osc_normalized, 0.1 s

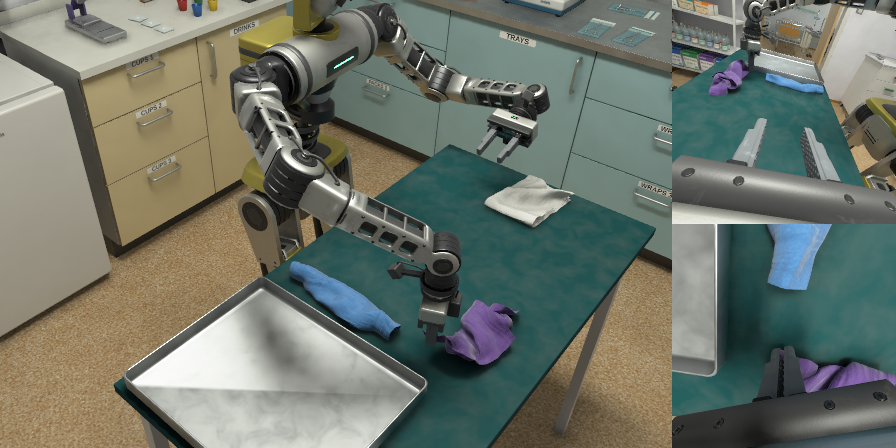R 530 -291 49, 0 0 -100, -33 95 0, 3. L 408 190 174, -8 -95 -31, -100 9 0, 44. Base. Camera 881 -1111 1003, -45 64 -62, 81 58 1

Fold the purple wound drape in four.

[0.007, 0.026, 0.079, 0.000, 0.000, 0.000, 0.94, 0.000, 0.000, 0.000, 0.000, 0.000, 0.000, 0.20, 0.000, 0.000, 0.000]
